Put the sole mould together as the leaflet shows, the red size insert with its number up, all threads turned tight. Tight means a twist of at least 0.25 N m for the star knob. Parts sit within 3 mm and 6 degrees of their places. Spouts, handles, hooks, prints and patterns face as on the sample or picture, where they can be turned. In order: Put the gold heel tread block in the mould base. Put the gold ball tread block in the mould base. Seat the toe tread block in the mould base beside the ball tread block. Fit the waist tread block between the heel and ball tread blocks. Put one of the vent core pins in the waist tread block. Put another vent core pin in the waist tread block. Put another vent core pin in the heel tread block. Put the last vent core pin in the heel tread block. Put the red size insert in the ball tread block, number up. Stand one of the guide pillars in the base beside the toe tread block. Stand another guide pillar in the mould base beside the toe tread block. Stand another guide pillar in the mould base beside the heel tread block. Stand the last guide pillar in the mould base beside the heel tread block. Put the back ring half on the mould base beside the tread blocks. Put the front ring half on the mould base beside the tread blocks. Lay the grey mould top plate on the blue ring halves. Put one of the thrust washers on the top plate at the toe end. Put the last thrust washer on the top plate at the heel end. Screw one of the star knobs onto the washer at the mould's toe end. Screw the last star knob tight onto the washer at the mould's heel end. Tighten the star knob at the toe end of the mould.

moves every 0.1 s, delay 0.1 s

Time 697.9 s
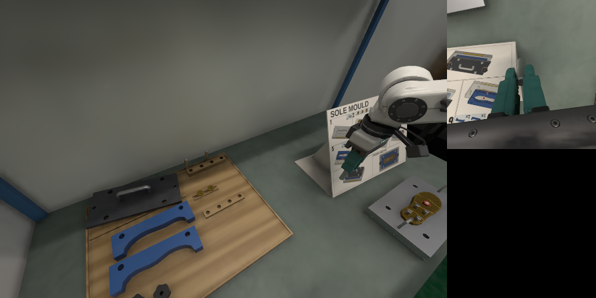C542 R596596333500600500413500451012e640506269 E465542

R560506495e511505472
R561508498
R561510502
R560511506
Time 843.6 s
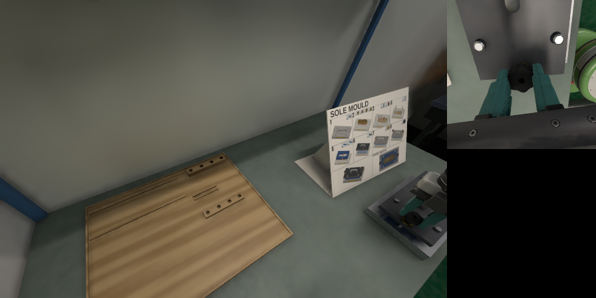C542 R628613305500600500546500411031e651517231 E465542

R499500500500559500500
R499500500500559500500
R499500501500560500500
R499500501500560500500e501509498
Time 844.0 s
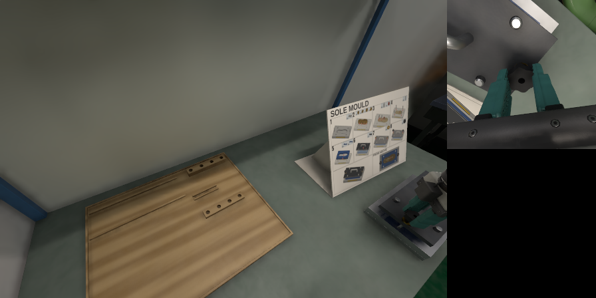C542 R628613304500600500462500407031e651521229 E465542

R499500501500560500500
R499500501500560500500
R499500501500559500500
R499500501500559500500e500510499
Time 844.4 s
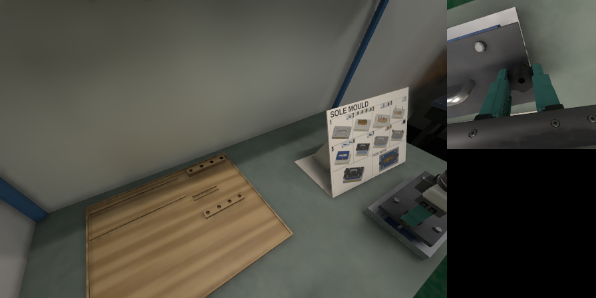C542 R627614304500600500405500470031e652526227 E465542

R499500501500560500500
R499500501500560500500
R500500501500559500500
R500500501500559500500e500512499
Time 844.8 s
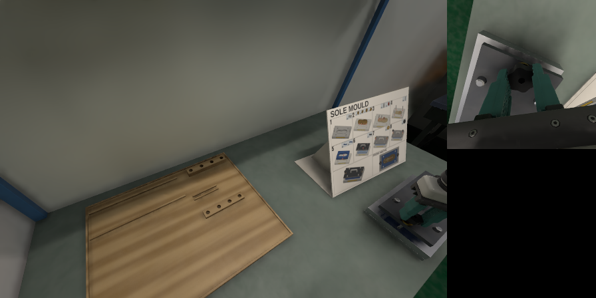C542 R627613304500600500416500554031e652531225 E465542

R500500501500560500500
R500500501500560500500
R500500501500560500500
R500501501500559500500e499512497
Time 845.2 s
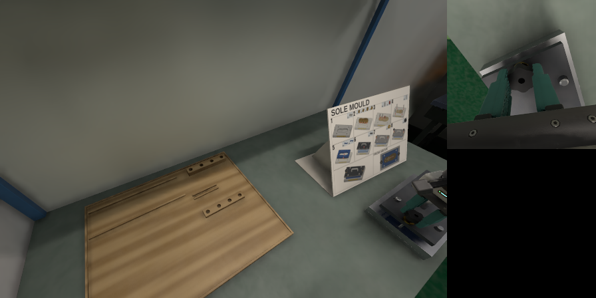C542 R627612304500600500487500599031e651536224 E465542

R500501500500555500513
R500500500500535500500
R500500500500513500500
hold
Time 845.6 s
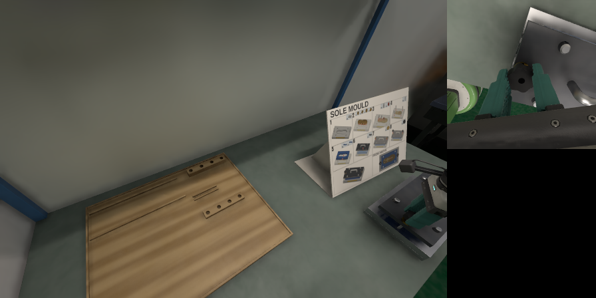C542 R627614305500600500557500582031e651542223 E465542

hold
hold
hold
R500500500
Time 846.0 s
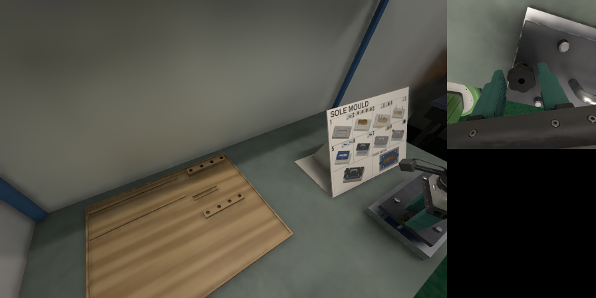C542 R627614305500600500558500581044e651542223 E465542

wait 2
R500500500500476500500
R500500500500452500500e501488504
R500500500500442500500
R500499500500441500500
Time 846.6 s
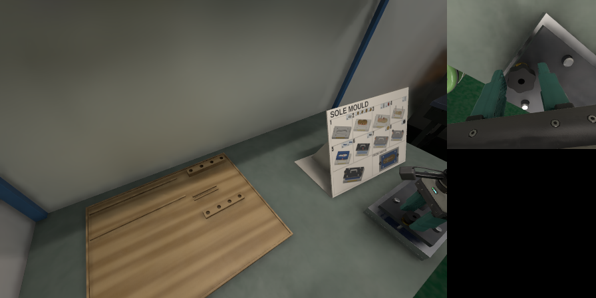C542 R627614305500600500517500599044e651540223 E465542

R500500500500441500500e501485505
R500499500500441500500
R500499500500441500500
R500500499499442500500
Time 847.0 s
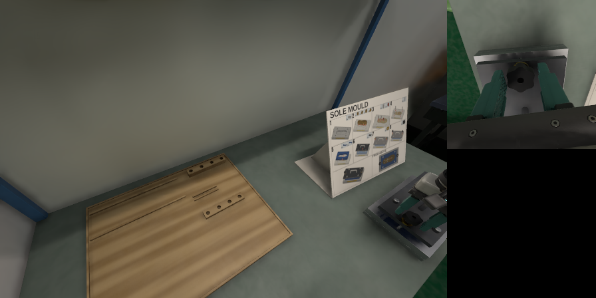C542 R627614305500600500435500576044e652534225 E465542

R500500500500442500500e500484505
R500500500500441500500
R500499500500441500500
R500499500500441500500
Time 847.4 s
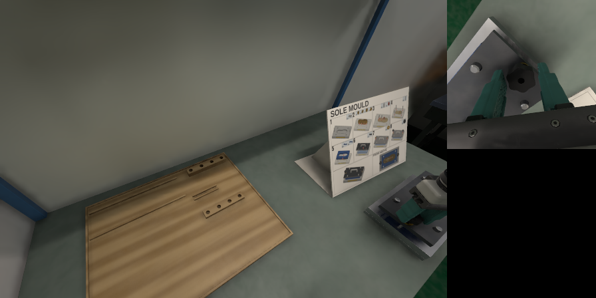C542 R627614305500600500400500499044e652527227 E465542

R500500500500441500500
R499500500500441500500e499487506
R500500500499442500500
R500499500500442500500
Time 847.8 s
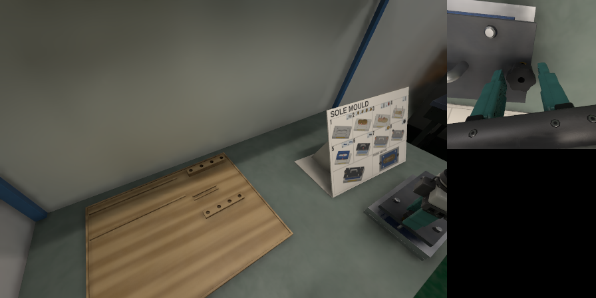C542 R627614305500600500437500423044e651523228 E465542

R500499500500441500500
R500500499500441500500e498488506
R500500500500441500500
R500499500500441500500
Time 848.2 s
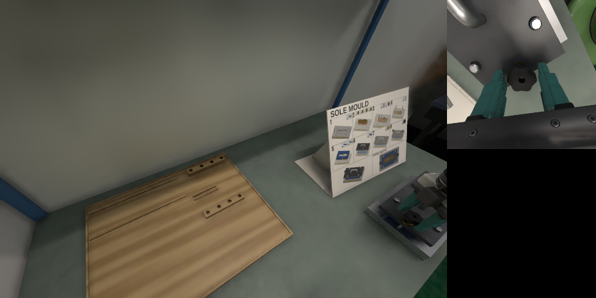C542 R627614305500600500529500404044e651517231 E465542

R500500499500441500500
R500500500500442500500e498489505
R500500500500442500500
R500499500500445500460
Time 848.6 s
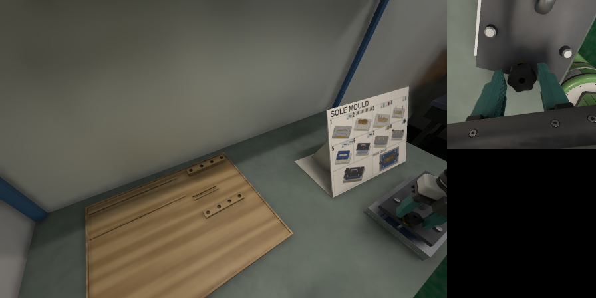C542 R627614305500600500592500460044e650513233 E465542

R500500500500465500460
R500500500500487500460
hold
R500499500500500500463
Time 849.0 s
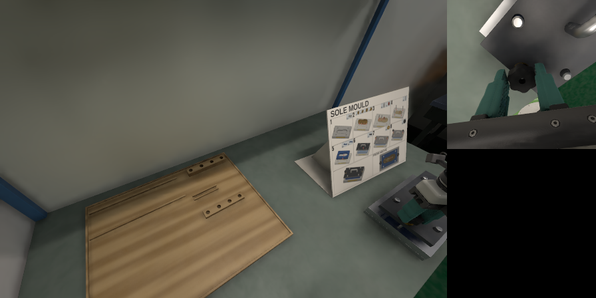C542 R627614305500600500600500491033e650512233 E465542

hold
R499499500500504500500
R499499500500525500500
R499499500500546500500e501504498
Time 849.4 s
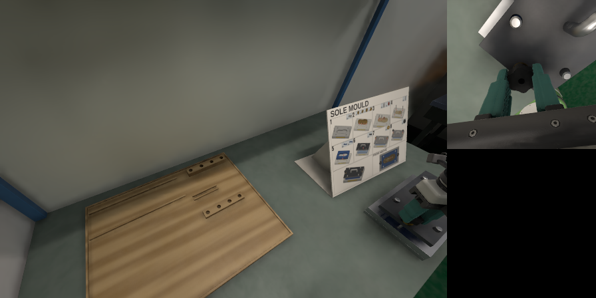C542 R627614305500600500599500484031e650512233 E465542

R499499500500557500500
R499499500500559500500
R499499500501560500500
R499499500501560500500e501509496
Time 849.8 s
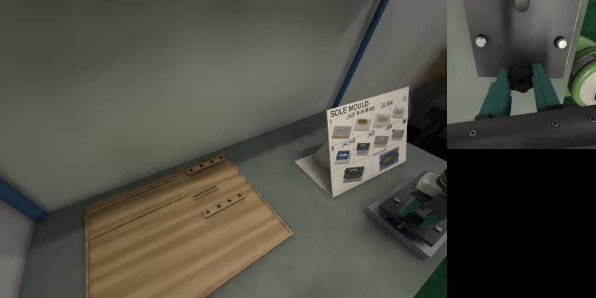C542 R627614305500600500556500417031e650515232 E465542

R499499500500560500500
R499499500500559500500
R499499500500559500500
R499499501500560500500e501510497
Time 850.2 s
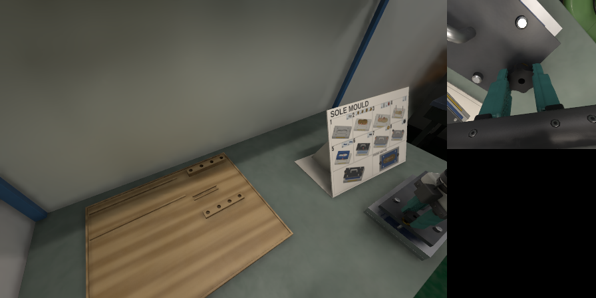C542 R627614304500600500462500407031e651521229 E465542

R499499501500560500500
R499499501500560499500
R499499501500560499500e501510497
R499499501500559499500
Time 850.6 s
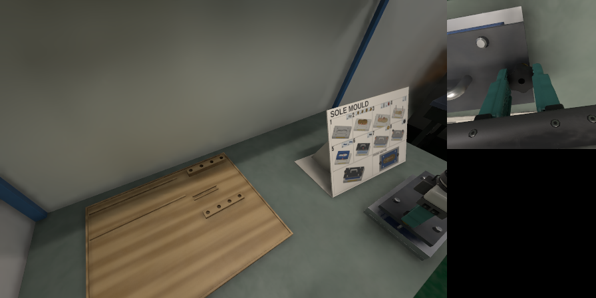C542 R627614304500600500408500460031e651525228 E465542

R499499501500559499500
R499499501500560499500e500511499
R499499501500560500500
R500499501500559500500
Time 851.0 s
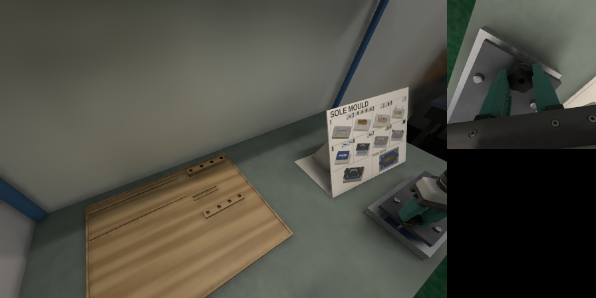C542 R627614304500600500410500544031e652530226 E465542

R500499501500559500500e500511499
R500499501500560500500
R500499501500560500500
R500499501500560500500
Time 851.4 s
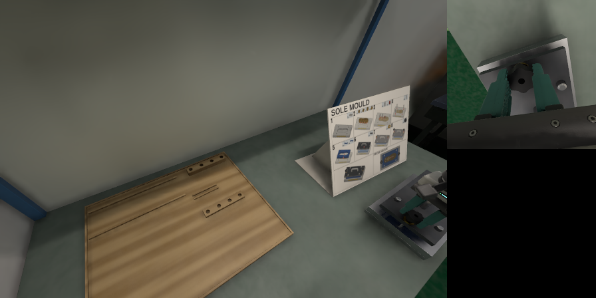C542 R627613304500600500487500599031e651536224 E465542

R500499500500560500500e498515499
R500499500500556500513
R500499500500535500500
R500499500500513500500
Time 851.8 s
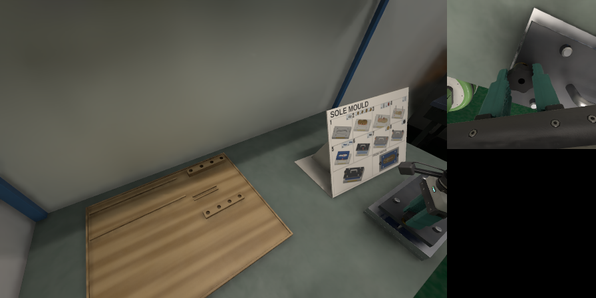C542 R627614305500600500554500584031e651542223 E465542

hold
hold
hold
R499500500499496500500
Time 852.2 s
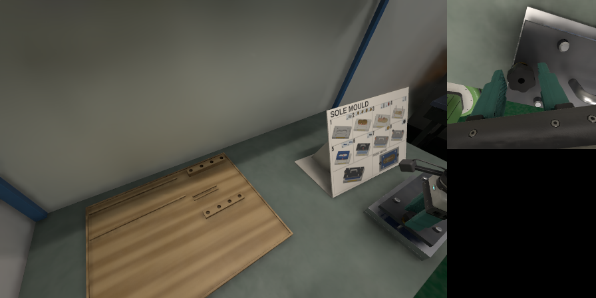C542 R627614305500600500558500581044e651543222 E465542

R500500500499476500500e502489503
R500500500500454500500
R500499500500443500500
R500499500500442500500e501485503
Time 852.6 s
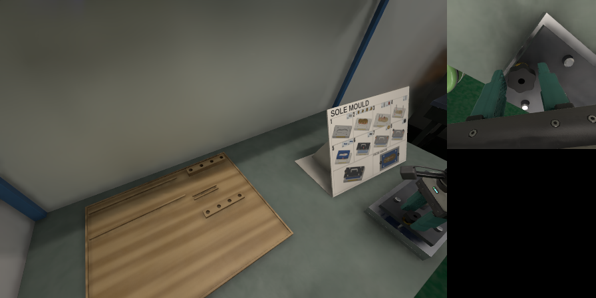C542 R627613305500600500516500599044e651539224 E465542

R500500500500442500500
R500500500500441500500
R500500500500441500500e500485503
R500500499499441500500
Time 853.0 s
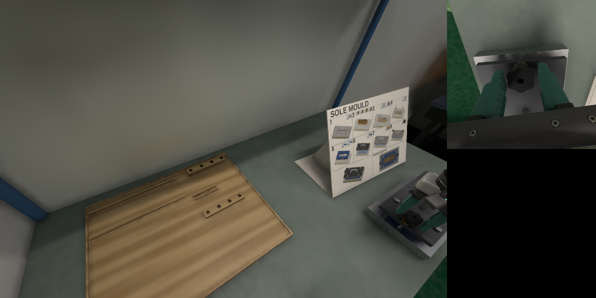C542 R627614305500600500435500576044e652534225 E465542

R500499500499441500500
R500499500500441500500
R500500500500441500500e500487503
R500500500500441500500
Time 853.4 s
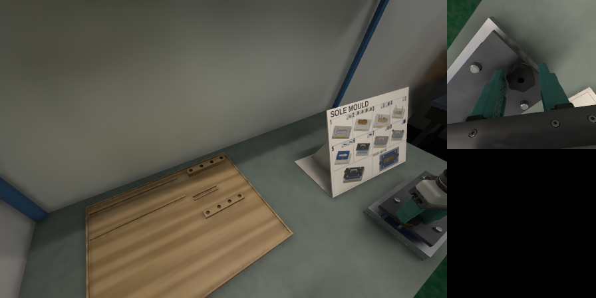C542 R627614304500600500400500499044e652529226 E465542

R500499500500442500500
R500500500500442500500e499487505
R500500500499441500500
R500499500499441500500
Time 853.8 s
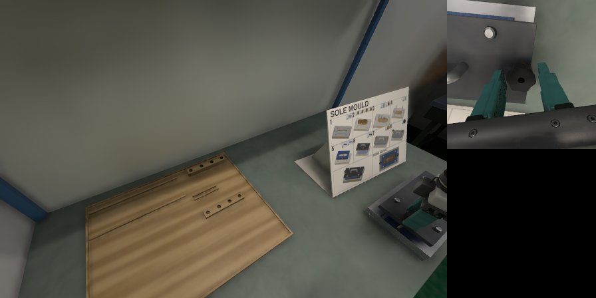C542 R627614305500600500436500423044e651523228 E465542

R500499500500441500500
R500500500500441500500e499489504
R500500500500441500500
R500500500500442500500
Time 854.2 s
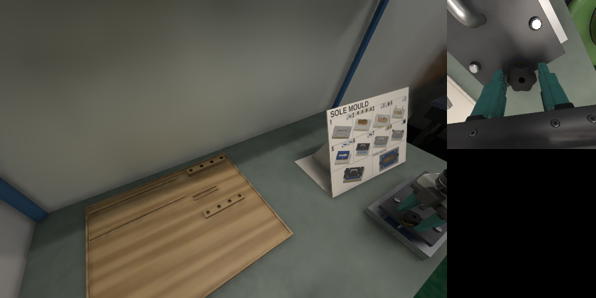C542 R627614305500600500519500402044e651519231 E465542

R500500499500442500500
R500499500500441500500e498488504
R500499500500441500500
R500500500500445500460
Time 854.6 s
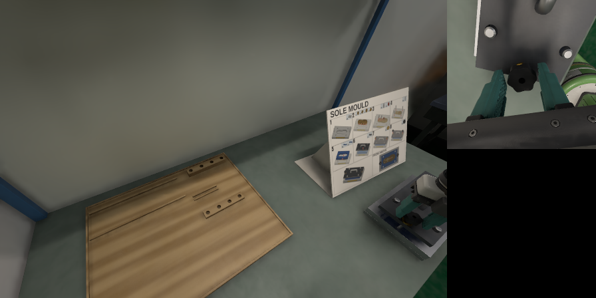C542 R627614305500600500587500451044e650514232 E465542

R500500500500465500460
R500500500500487500460
R500499500
R500499500500501500463
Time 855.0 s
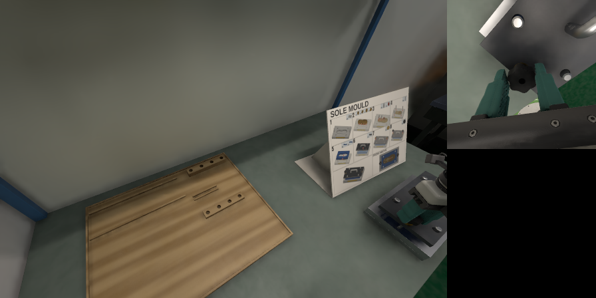C542 R627614305500600500600500491033e650512233 E465542

hold
R499499500500500501500
hold
hold
R499499500500524501500
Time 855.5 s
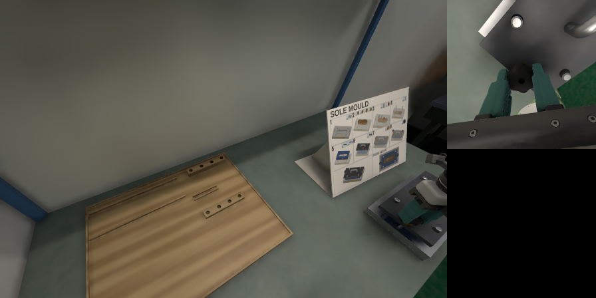C542 R627614305500600500600500490031e650512233 E465542

R499499500500549501500e501505497
R499499500500559500500
R499499500500559500500
R499499500500559500500
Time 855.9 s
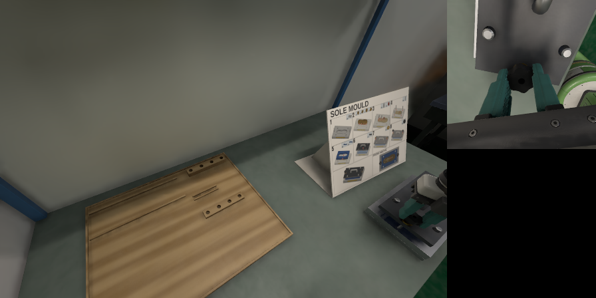C542 R627614305500600500572499431031e650514233 E465542

R499499500501559500500e501509496
R499499500501560500500
R499499500501560500500
R499499500501560500500e501511495
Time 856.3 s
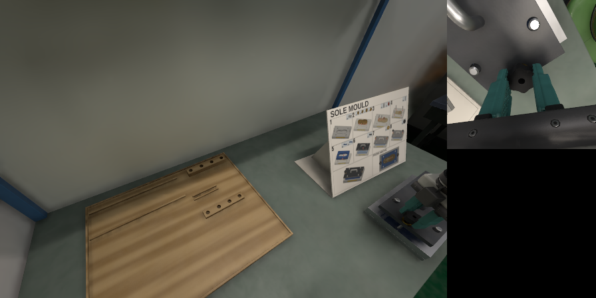C542 R627614304500600499493499400031e651518231 E465542

R499499501501559500500
R499499501501559500500
R499499501501560499500e501510495
R499499501500560499500
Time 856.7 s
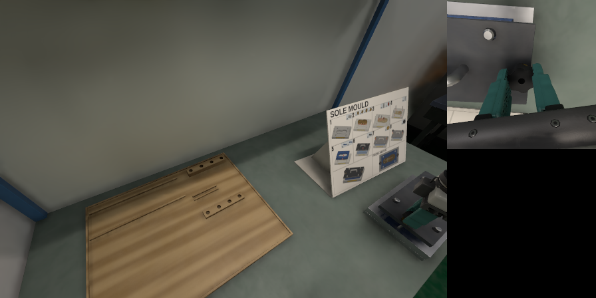C542 R627614304500600500419499441031e651524228 E465542

R499499501500559499500
R499499501500559499500e501512495
R499500501500560499500
R499500501500560499500e501511498
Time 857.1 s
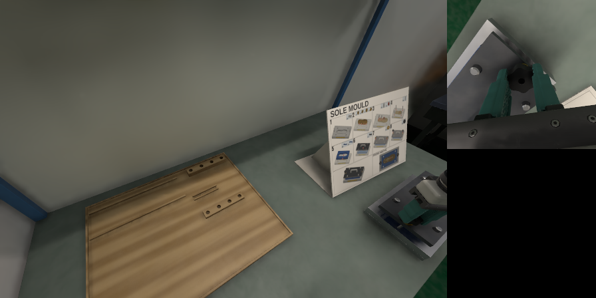C542 R627614304499600500403499524031e652528226 E465542

R500500501500559499500
R500500501500559499500
R500500501500560499500e499514499
R500500500499560499500
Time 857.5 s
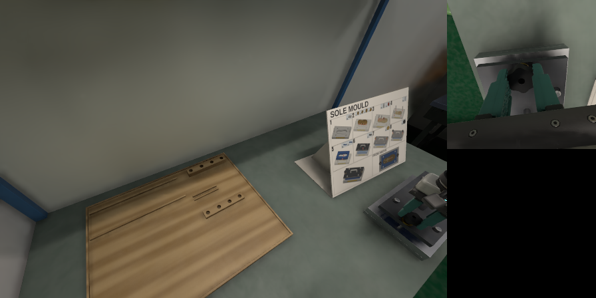C542 R627615305500600500456499590031e652535224 E465542

R500500500499559500500e499514500
R500500500499559500500
R500500500499556500513e499512499
R500500500499536500500
